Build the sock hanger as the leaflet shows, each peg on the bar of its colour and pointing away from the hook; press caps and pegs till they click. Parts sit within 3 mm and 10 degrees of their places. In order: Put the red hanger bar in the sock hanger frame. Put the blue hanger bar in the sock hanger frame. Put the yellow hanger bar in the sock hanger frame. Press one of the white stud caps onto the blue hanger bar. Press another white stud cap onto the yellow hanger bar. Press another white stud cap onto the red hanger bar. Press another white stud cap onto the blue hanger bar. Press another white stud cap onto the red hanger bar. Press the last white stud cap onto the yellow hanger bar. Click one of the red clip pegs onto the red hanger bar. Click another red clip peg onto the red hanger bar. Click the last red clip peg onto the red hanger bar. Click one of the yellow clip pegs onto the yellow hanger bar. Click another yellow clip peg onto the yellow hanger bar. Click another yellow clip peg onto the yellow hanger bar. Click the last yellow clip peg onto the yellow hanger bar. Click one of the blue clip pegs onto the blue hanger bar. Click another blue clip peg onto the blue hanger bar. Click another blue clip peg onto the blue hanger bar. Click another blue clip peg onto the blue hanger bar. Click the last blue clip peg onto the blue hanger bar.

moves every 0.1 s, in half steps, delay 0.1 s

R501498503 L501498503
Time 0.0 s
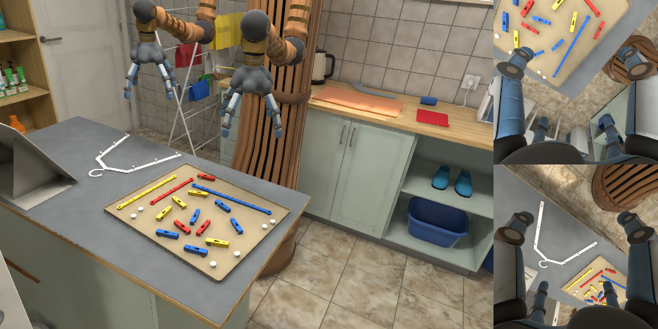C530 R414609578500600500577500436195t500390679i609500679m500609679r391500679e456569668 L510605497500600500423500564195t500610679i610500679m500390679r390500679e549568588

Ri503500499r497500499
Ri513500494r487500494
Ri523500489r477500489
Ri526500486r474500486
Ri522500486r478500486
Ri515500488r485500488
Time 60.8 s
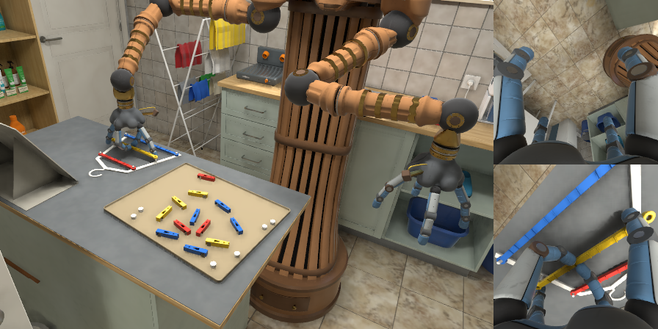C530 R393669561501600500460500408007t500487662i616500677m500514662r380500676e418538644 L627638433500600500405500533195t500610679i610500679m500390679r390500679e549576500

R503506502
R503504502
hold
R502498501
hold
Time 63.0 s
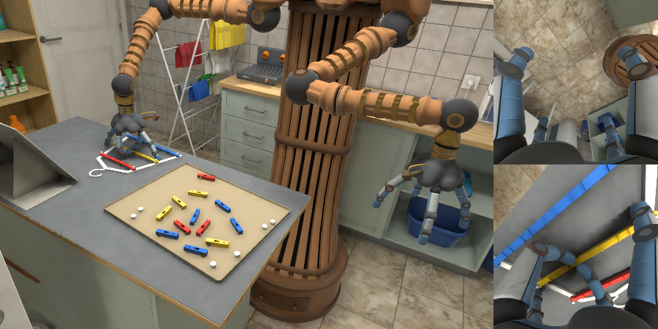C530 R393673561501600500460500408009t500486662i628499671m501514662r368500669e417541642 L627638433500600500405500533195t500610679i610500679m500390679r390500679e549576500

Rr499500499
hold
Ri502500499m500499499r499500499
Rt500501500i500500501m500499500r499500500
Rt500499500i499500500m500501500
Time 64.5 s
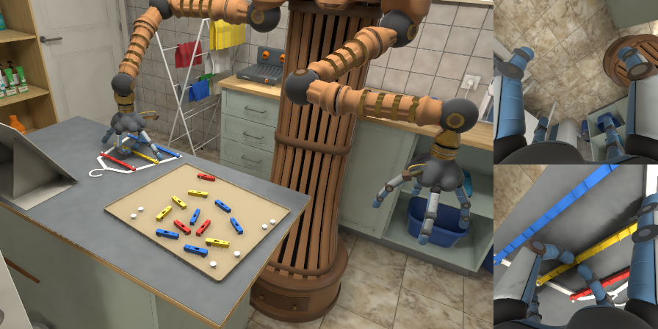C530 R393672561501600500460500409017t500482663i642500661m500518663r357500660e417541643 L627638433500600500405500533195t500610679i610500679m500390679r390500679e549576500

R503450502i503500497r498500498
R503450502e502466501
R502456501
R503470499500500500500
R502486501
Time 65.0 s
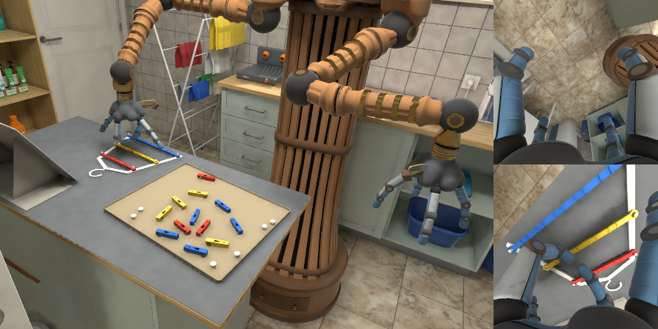C530 R393660561500600500460500408017t500482663i646500658m500518663r355500657e418532645 L627638433500600500405500533195t500610679i610500679m500390679r390500679e549576500

hold
hold
hold
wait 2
Rt500490507m500509507
Rt500468517m500536518
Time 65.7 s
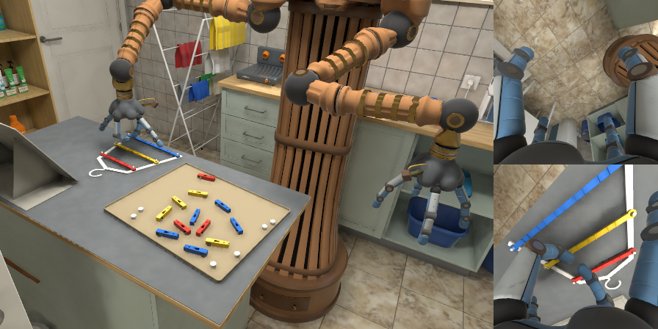C530 R393659561500600500460500409017t500482663i646500658m500518663r354500657e419531645 L627638433500600500405500533195t500610679i610500679m500390679r390500679e549576500

Rt500432519m500564519
Rt500431511m500571510
Rt500445499m500559498
Rt500470495
hold
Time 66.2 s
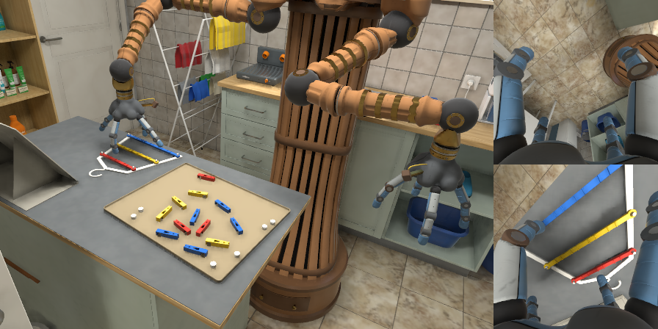C530 R393659561500600500460500409170t500404683i646500658m500594683r354500657e419531645 L627638433500600500405500533195t500610679i610500679m500390679r390500679e549576500

Rt500494498
hold
hold
Rt500501500
Rt500506500m500498500
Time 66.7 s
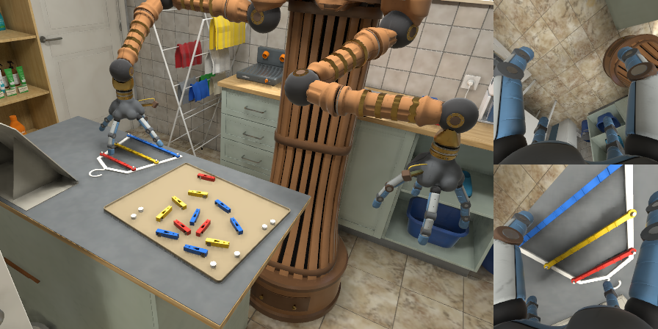C530 R393659561500600500460500409195t500389678i646500658m500609679r354500657e419531645 L627638433500600500405500533195t500610679i610500679m500390679r390500679e549576500

R504500498t500511500m500492500
R506500490500498500500t500512500m500488500
R510500476500496500500t500510500m500488500
R514498459500492500500t500507500m500489500
R517498450500492500500t500505500m500489500
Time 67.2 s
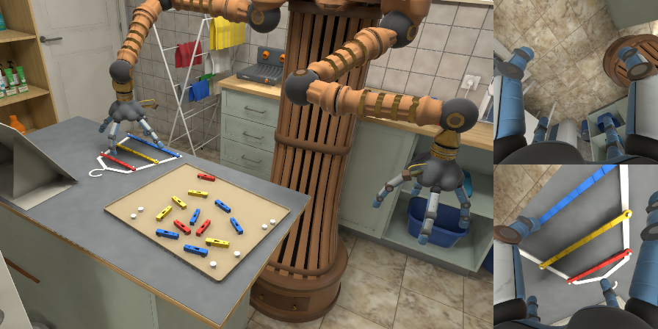C530 R394660557501600500462500408171t500404679i646500658m500596679r354500657e418532643 L627638433500600500405500533195t500610679i610500679m500390679r390500679e549576500

R517498450499492502500t500505500m500488500e483506452
R519496451499490502500t500506500m500488500
R519496451500492500500t500507500m500488500
R519498451500492500500t500508500m500488500 L503500502
R517498450499492502500t500508500m500488500
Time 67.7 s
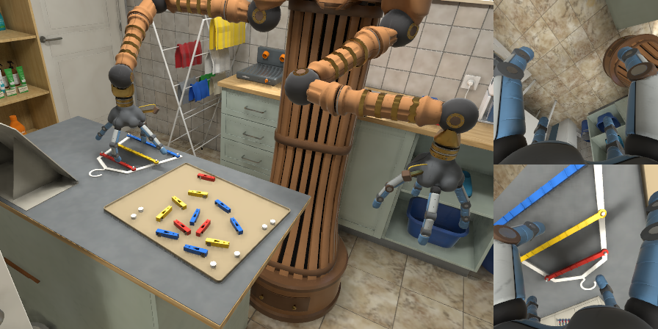C530 R399660543501600500469500405144t500414679i646500658m500578679r354500657e414534632 L627638433500600500405500533195t500610679i610500679m500390679r390500679e549575501

R516498451500492500500t500508500m500488500
R518498452500492500500t500508500m500488500e490510451
R519496451499492502500t500508500m500488500e491506447
R517496450499490502500t500508500m500488500e492508453
R516496451500490500500t500511500m500488500e494512454
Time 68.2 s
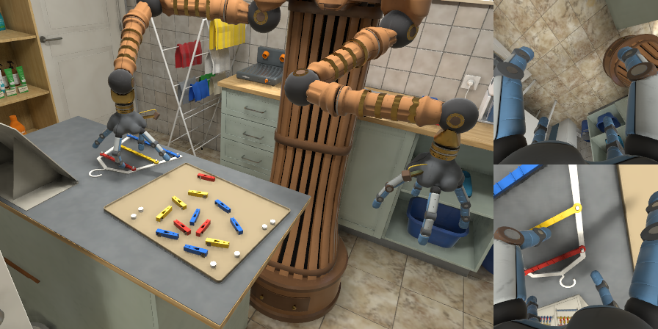C530 R403660529500600500477500403114t500427679i646500658m500560679r354500657e411536620 L627638433500600500405500533195t500610679i610500679m500390679r390500679e549576500

R518498452500492500500t500512500m500488500e494514449
R519498451500492500500t500512500m500488500e496512450
R517496450500492500500t500512500m500488500e496510453
R518500452500492500500t500512500m500487500e497516451
R517496450499492502500t500512500m500487500e499510450
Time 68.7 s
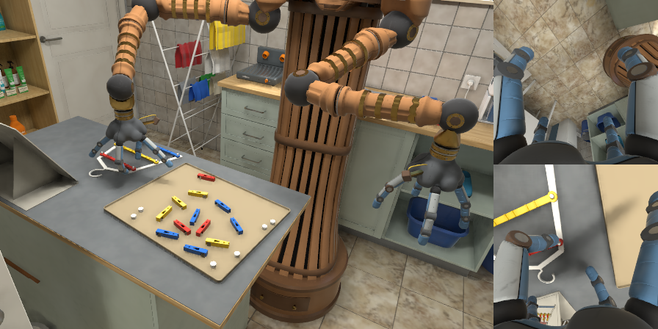C530 R407660515500600501485501401078t500445679i646500658m500542679r354500657e410538607 L627637433500600500405500533195t500610679i610500679m500390679r390500679e549576500

R519498451497492501500t500512500m500487500e500512451
R519496451498492499500t500512500m500487499
R516496451500492500500t500512500m500487499
R516498451499492502500t500512500m500494500
R518498452499492502500t500512500m500495500
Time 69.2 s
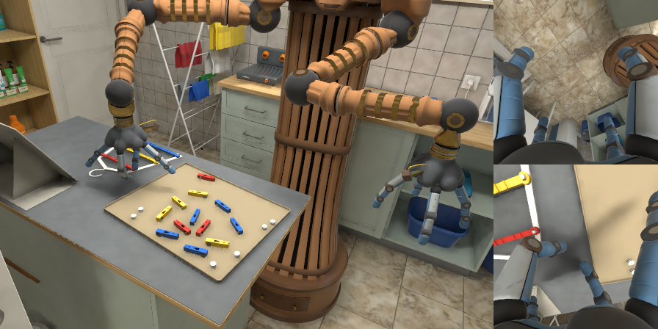C530 R411660501500600500493500400040t500464679i646500658m500524679r354500657e410540595 L627638433500600500405500533195t500610679i610500679m500390679r390500679e549576500

R519498451500490500500t500512500e507508443
R519496451500490500500t500501499m500496498
R519496451499492502500t500505497i496500503m500489495r502500502
R518498452499492502500t500504500i500501500m500499500r499500500
R516498451499492502500t500506499i499500501m500495498r501500502
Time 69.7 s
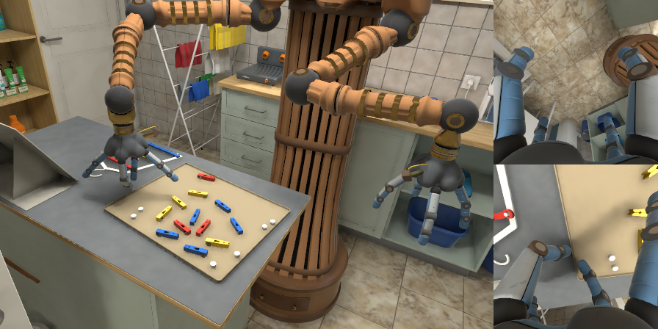C530 R415660487500600500502500400020t500476677i644500659m500516676r355500658e411542582 L627638433500600500405500533195t500610679i610500679m500390679r390500679e549575501

R518498452500492500500t500509496i495500504m500490494r506500505
R519498451500492500500t500500501i501500499m500504502r500501500
R517496450499492502500t500500501i502500499m500502501r499500499e516508444
R519496451499492502500t500503499i497500502m500498499r503500502e517510447
R519496451497492501500t500499501i502500498m500505502r498500498e517512450
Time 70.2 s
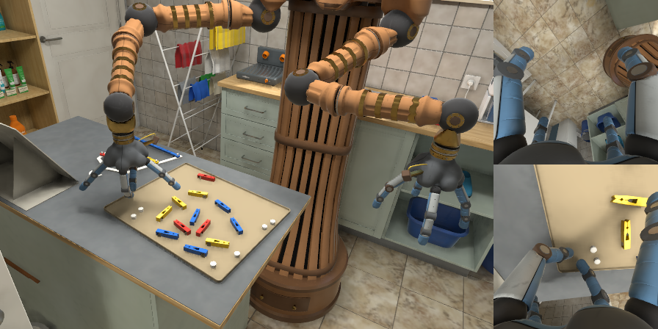C530 R419660473500600501509501400015t500481678i645500659m500515677r356500659e414545569 L627638433500600500405500533195t500610679i610500679m500390679r390500679e549575501

R518496452498492499500m500506503
R515496453500492500500
R517500454499492502500
R514504466499494502500
R509506482
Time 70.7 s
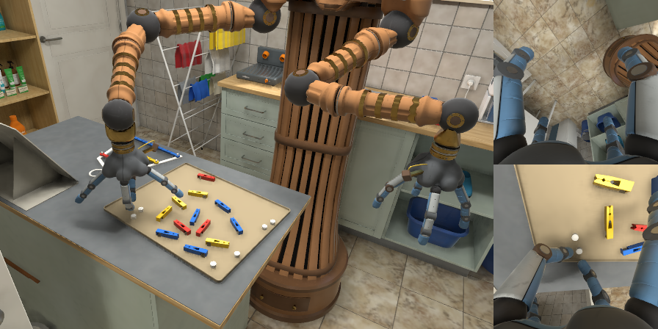C530 R423660459500600500517500401020t500480679i646500657m500520679r354500657e419548557 L627638433500600500405500533195t500610679i610500679m500390679r390500679e549576501

R505506496
R502506501
hold
hold
R504498500500498500500
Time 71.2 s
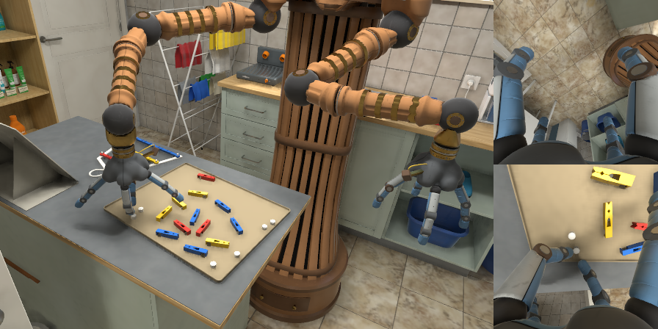C530 R423662458500600500517500402020t500480679i646500657m500520679r354500657e420550554 L627637433500600500405500533195t500610679i610500679m500390679r390500679e549576501

hold
hold
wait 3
R503512502
R504526500e509518489
R504530500e510520487
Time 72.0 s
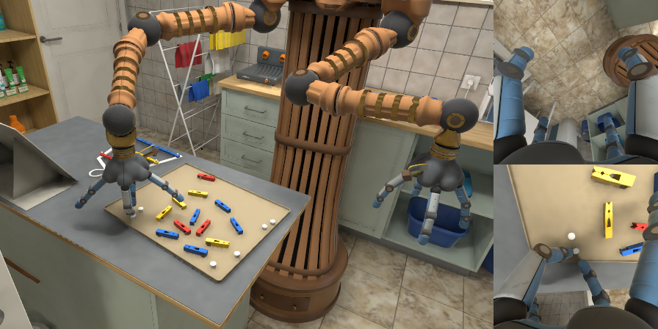C530 R424663458500600500518500402020t500480679i646500657m500520679r354500657e421551554 L627638433500600500405500533195t500610679i610500679m500390679r390500679e549576501

R503524502e510520485
R502516504
R502508501
R502502501
hold
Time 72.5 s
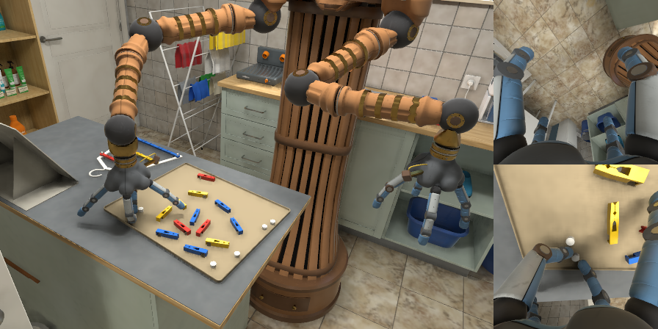C530 R424670458500600500518500402020t500480679i646500657m500520679r354500657e422554552 L627638433500600500405500533195t500610679i610500679m500390679r390500679e549576501

Rt500502500m500498500
Rt500505500m500495500
hold
Rt500505500m500495500
Rt500501499m500498499
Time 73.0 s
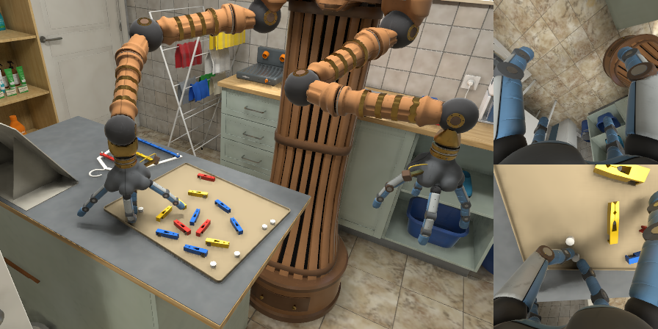C530 R424669457500600500518500402013t500483679i646500657m500516679r354500657e422554552 L627638433500600500405500533195t500610679i610500679m500390679r390500679e549576501

Rt500505496i497500503m500492495r504500503
Rt500509494i494500505m500487491r507500506
Ri492500506m500486492r508500506
Ri492500506m500487493r508500506
Rt500509495i492500506r508500506
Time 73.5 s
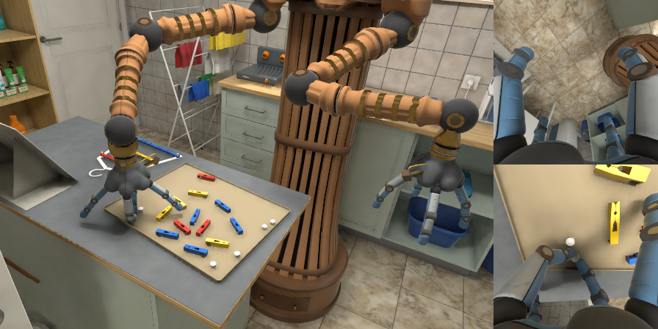C530 R424670458500600500518500402011t500484678i639500663m500515678r361500663e422554552 L627638433500600500405500533195t500610679i610500679m500390679r390500679e549576501

Ri492500505r508500505
Ri492500505m501488493r508500505
Ri492500505r508500505
R503494502i493500504r508500505
R502478504i493500504r508500504
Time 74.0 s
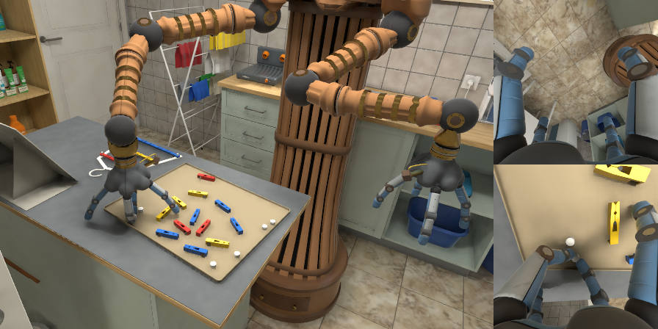C530 R424670458500600500518500402011t500484678i628500670m500515678r373500671e422554552 L627638433500600500405500533195t500610679i610500679m500390679r390500679e549576501

R500460507i493500504r508500504
R494450520500502500500i494500503r507500504
R491452537500504500500i494500503r505500503e484466530
R483470558500506500500i495500503
R477488578500506500500
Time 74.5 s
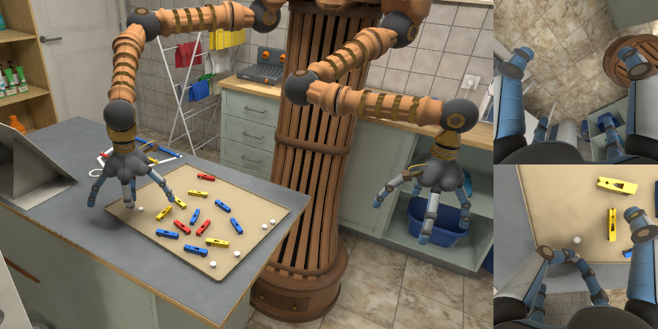C530 R422660463500600500516500401011t500484678i618500675m500515678r383500677e418547558 L627638433500600500405500533195t500610679i610500679m500390679r390500679e549576501

R471500600500508500500e473492577
R464498614500510500500e473484592
R460496624501510498500e476486606
R460498628501510498500e483488607 Le501500498
R462498629501510498500e488484606
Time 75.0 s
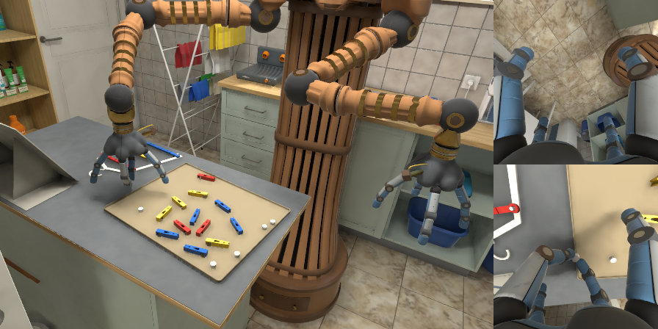C530 R412659493500600500508500400011t500484678i616500677m500515678r384500677e411542584 L627637433500600500405500533195t500610679i610500679m500390679r390500679e549575501

R461498631501510498500e495486606
R459498630503512499500e501486607
R459498630502512501500e507488601
R459498630500510500500e513488600
R459496630501510498500e519488602
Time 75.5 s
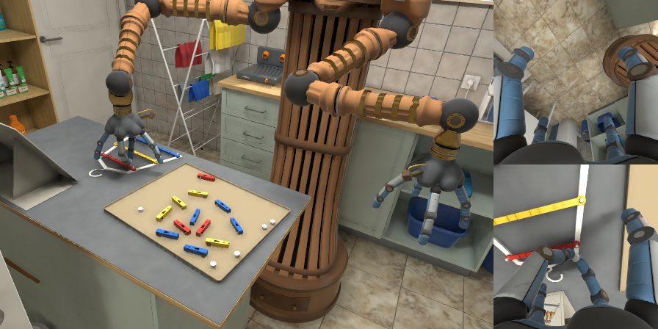C530 R401660529499600500497500400011t500484678i616500677m500514678r384500677e410536616 L627638433500600500405500533195t500610679i610500679m500390679r390500679e549576500

R460498628501512498500e523486595
R462500629500512500500
R460496628502510501500
R460498628503510499500e533490580
R461498627500512500500e537490577
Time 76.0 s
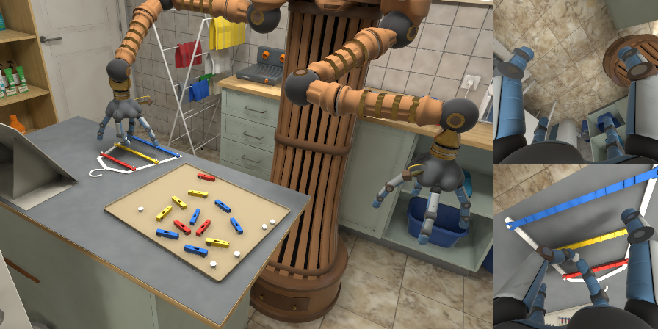C530 R389659564500600500487500401011t500484678i616500677m500514678r384500677e418532645 L627638433500600500405500533195t500610679i610500679m500390679r390500679e549576500

R462498620500512500500e536490567
R469498606502510501500e526480542
R474498587502506501500e513458513
R482498562502504501500e503458495
R488498542502504501500e500474493
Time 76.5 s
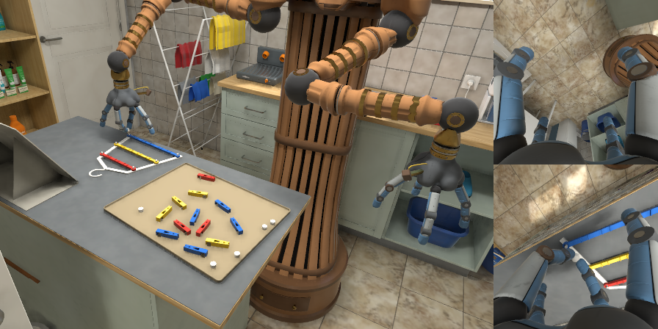C530 R380660593500600500479500402011t500484678i616500677m500514678r384500677e427525660 L627638433500600500405500533195t500610679i610500679m500390679r390500679e549575500

R493504522e497494493
R498512511e494512494
R502514504e493518493
R503510502e494512494
Re496508495
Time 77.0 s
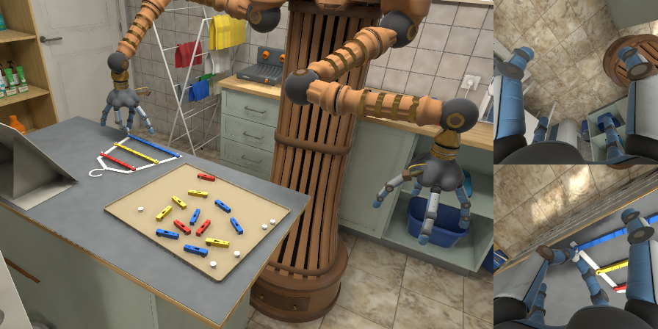C530 R378662597500600500477500403011t500484678i616500677m500514678r384500677e427523660 L627637433500600500405500533195t500610679i610500679m500390679r390500679e549576500

R503500499
hold
hold
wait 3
R507498504t500511494m501486492
R510500504
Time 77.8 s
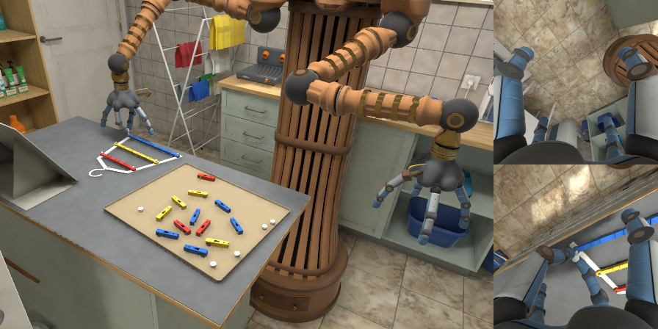C530 R378663597500600501477501403011t500484678i616500677m500514678r384500677e427524659 L627638433500600500405500533195t500610679i610500679m500390679r390500679e549576500

R508502503
R504504500
R503506502
R503510502
R502510501
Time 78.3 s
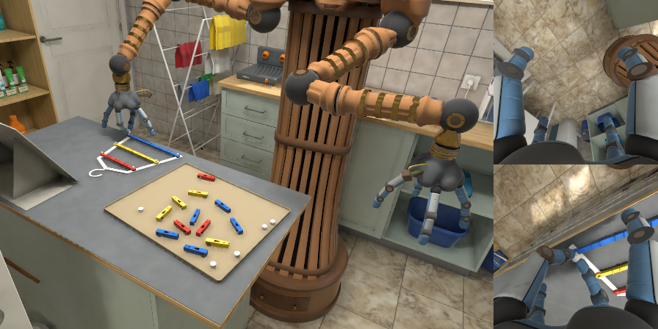C530 R379664598500600501477501403010t500485678i616500677m500515678r384500677e427524660 L627638433500600500405500533195t500610679i610500679m500390679r390500679e549576500

R503510499
R504510500
R503508502e494508491
R503506502e494508491
R503508502e496510495
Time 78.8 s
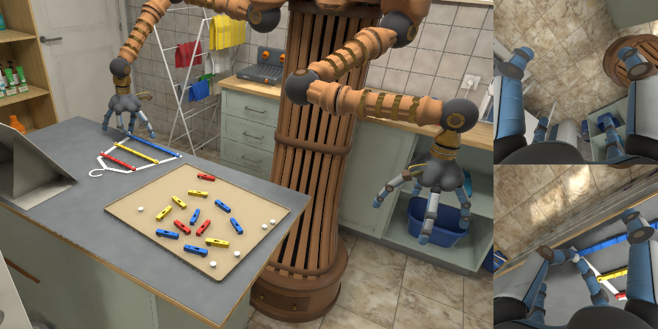C530 R379667597500600500477500403010t500485678i616500677m500515678r384500677e426526659 L627638433500600500405500533195t500610679i610500679m500390679r390500679e549576500

Re496510495
hold
R503506502
hold
R503504502498500499500t500508496m500489494
R503502502t500503498m500496498
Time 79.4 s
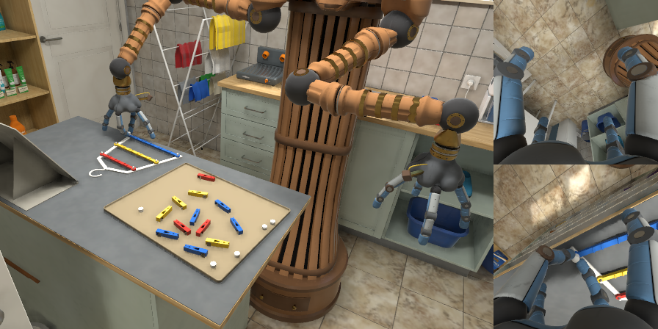C530 R379667597500600500477500403010t500485678i616500677m500515678r384500677e426526659 L627638433500600500405500533195t500610679i610500679m500390679r390500679e549576500

R503498502t500499500m500501500
R503496502m500501500
Rt500498500m500501500
R503494502
R503490502
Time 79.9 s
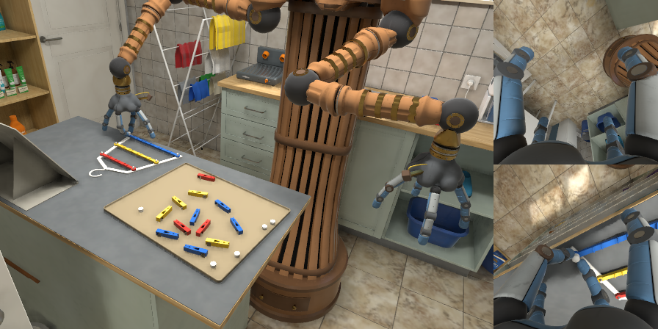C530 R379667597500600500477500403015t500483678i616500677m500517678r384500677e427526659 L627638433500600500405500533195t500610679i610500679m500390679r390500679e549576500

R503478499m500500499
R506470494
R510466485500502500500t500499500i513500493m500502500r488500494
R514468471500504500500t500498501i517500491m500503501r483500491e490478478
R520480449500506500500i517500490r483500490
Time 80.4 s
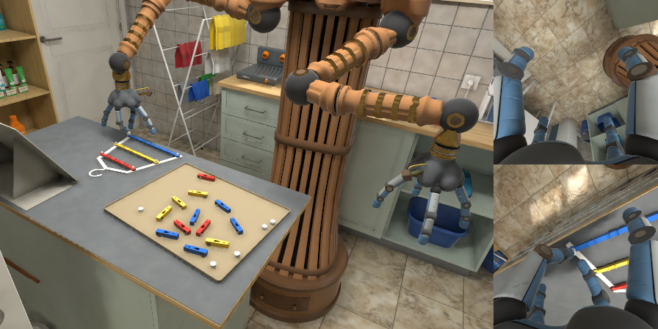C530 R380661595500600500476500403016t500482678i622500674m500518678r378500674e427523660 L627637433500600500405500533195t500610679i610500679m500390679r390500679e549576500

R528492428500506500500i516500489r484500489
R537498407500508500500i514500489r487500490
R542498394500512500500t500499500r490500492e464506426
R546498385500512500500i506500495r494500495e463504416
R545498382500512500500e465510412
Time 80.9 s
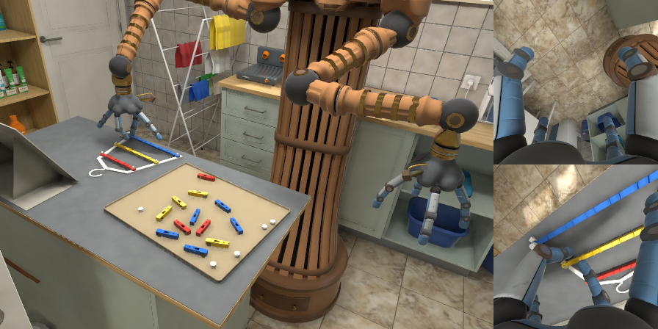C530 R389659571500600500468500405020t500480679i644500659m500519678r357500660e421520646 L627638433500600500405500533195t500610679i610500679m500390679r390500679e549576500

R548498381500512500500e467518409
R548496381500512500500e471520407
R548496381500510500500e475520404
R548498381497510501500e480522400
R546498380497512501500e485524396
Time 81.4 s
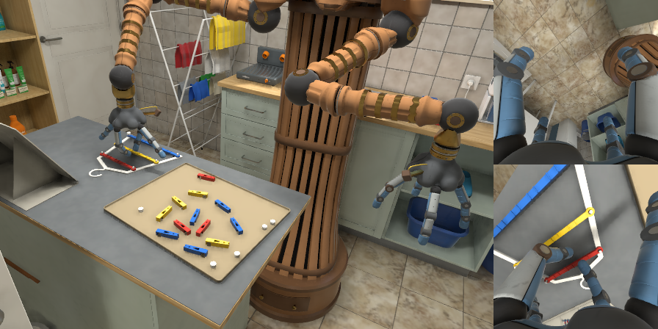C530 R401659538500600501457501410020t500480679i645500658m500519678r354500658e412523622 L627638433500600500405500533195t500610679i610500679m500390679r390500679e549576500

R546498380500512500500e490526392
R548498381500512500500e495530395
R546496380499512502500e501526392
R548496381497512501500e508524389
R547498383497512501500
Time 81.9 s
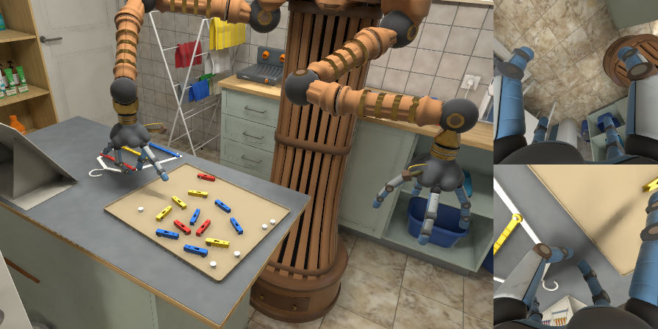C530 R413659504500600501447501415020t500480679i645500658m500519678r354500658e410529593 L627638433500600500405500533195t500610679i610500679m500390679r390500679e549576500

R546496385499510502500
R545496391500510500500e523530399
R539498404498510499500e525526412
R533498421497508501500e524520428
R525498445499506502500
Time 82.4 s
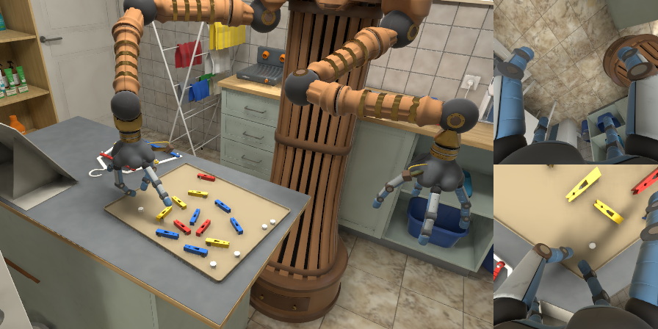C530 R424659474501600501438501421020t500480679i645500658m500519678r354500658e415535566 L627638433500600500405500533195t500610679i610500679m500390679r390500679e549575501

R516498463
R509502482
R506506494497500501500
R504508500
R502506501
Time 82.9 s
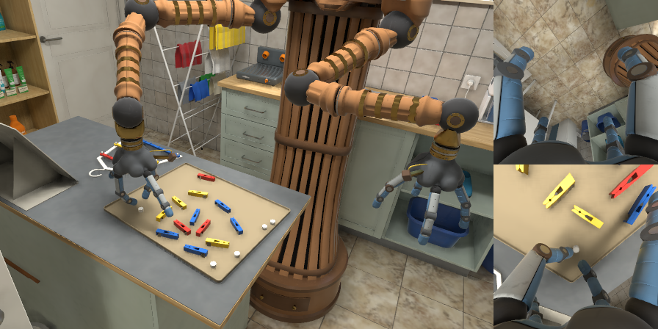C530 R427661467500600500436500423020t500480679i645500658m500519678r354500658e418538558 L627638433500600500405500533195t500610679i610500679m500390679r390500679e549576501

R502502501
hold
hold
R503498502
hold
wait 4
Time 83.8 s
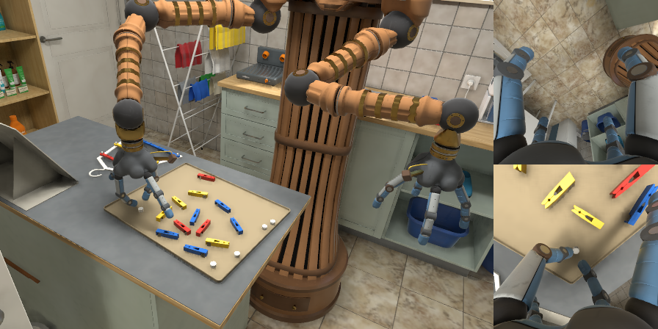C530 R427662467500600500437500423020t500480679i645500658m500519678r354500658e418539558 L627638433500600500405500533195t500610679i610500679m500390679r390500679e549576501

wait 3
R502514501
R502528501
R502532501
R502526501e508518484
R503516502e507512485
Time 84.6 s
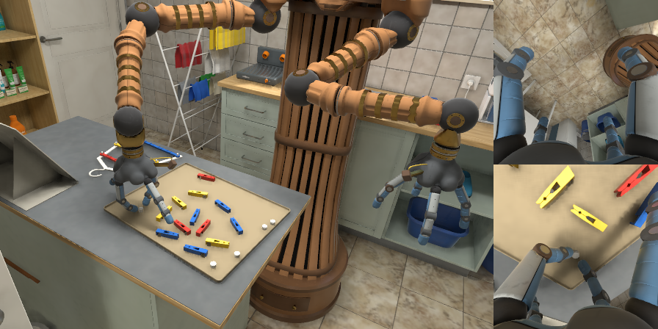C530 R427668467501600500437500423020t500480679i645500658m500519678r354500658e419543557 L627638433500600500405500533195t500610679i610500679m500390679r390500679e549576501

R503506502
R503502502
R502500501
Rt500502501m500498501
Rt500504501m500496501
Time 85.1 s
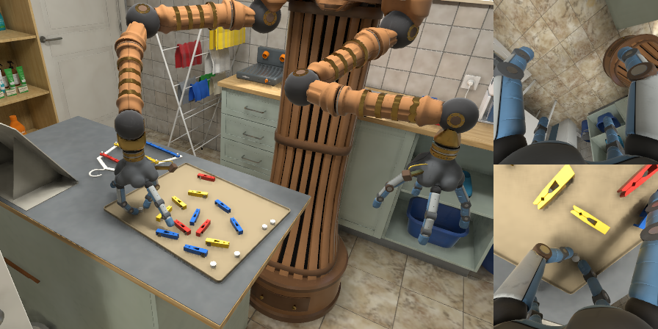C530 R427670467500600500437500423020t500480678i645500658m500519678r354500658e419544556 L627638433500600500405500533195t500610679i610500679m500390679r390500679e549576501

Rt500504500
Rt500505500m500495500
Rt500501499m500498499
Rt500505497i498500501m500494496r501500501
Rt500508495i492500506m500488493r505500504
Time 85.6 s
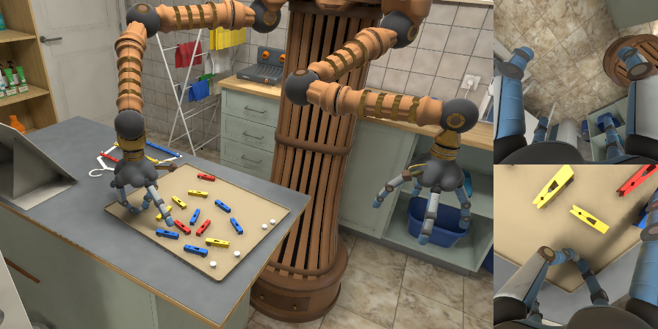C530 R427669467500600500437500423013t500484679i645500658m500516679r354500658e419544556 L627638433500600500405500533195t500610679i610500679m500390679r390500679e549576501

Rt500510494m500485491r509500508
Ri492500506m500486492
Ri492500506r508500506
Ri492500505r508500506
Ri492500505r508500506
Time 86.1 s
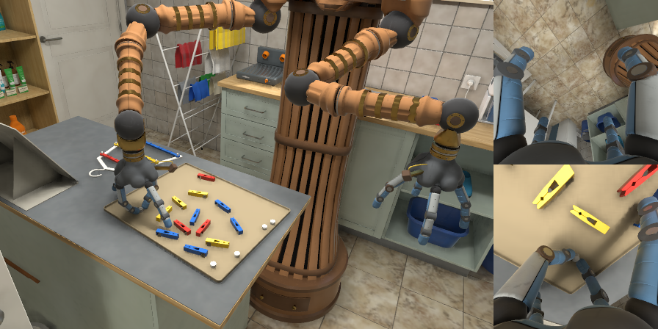C530 R427670467500600500437500423010t500485678i634500666m500515678r365500667e419544556 L627638433500600500405500533195t500610679i610500679m500390679r390500679e549576501

Ri492500505r508500505
R502496504i493500504r503500502
R502478504i493500504
R499460506i493500504r502500501
R495450516
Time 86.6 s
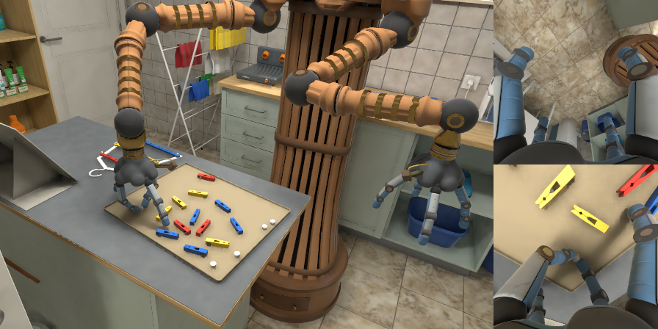C530 R427667467500600500437500423010t500485678i623500673m500515678r371500671e419543557 L627638433500600500405500533195t500610679i610500679m500390679r390500679e549576501

R490452531500502500500i494500503r502500501
R478470550r503500501e486476538
R468490567e483486550
R458498587i498500501r504500502e479492567
R452500600500502500500r505500502e479490579
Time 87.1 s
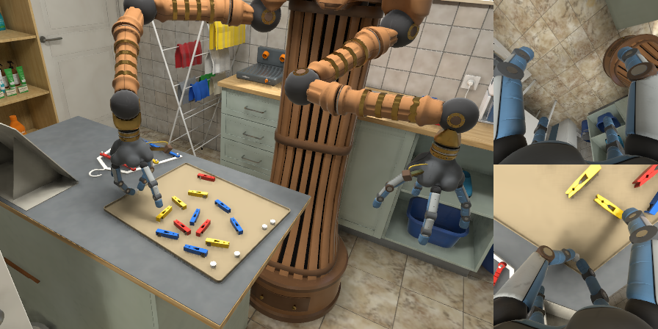C530 R420660480500600500436500423010t500485678i617500676m500515678r377500674e415535568 L627638433500600500405500533195t500610679i610500679m500390679r390500679e549575501

R449498607500504500500e482484585
R447496611r504500502e485488588
R446498613503502499500r503500501e490492588
R447498611e494494588
R447498611500502500500e499492589
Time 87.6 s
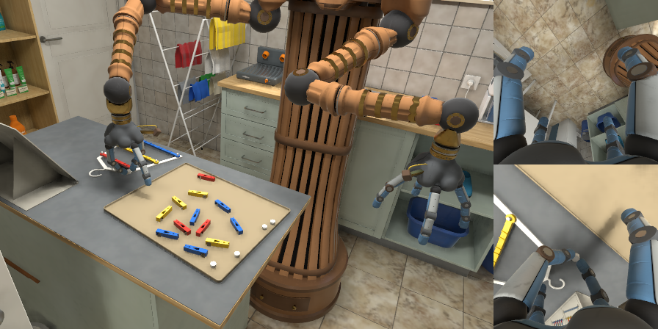C530 R405660510500600500434500425010t500485678i615500677m500515678r383500677e410530593 L627638433500600500405500533195t500610679i610500679m500390679r390500679e549575500

R444498612500504500500e503492586
R446498613e506492584
R446498613e510494579
R446498613502502501500e512500578
R447496611502504501500e516498576
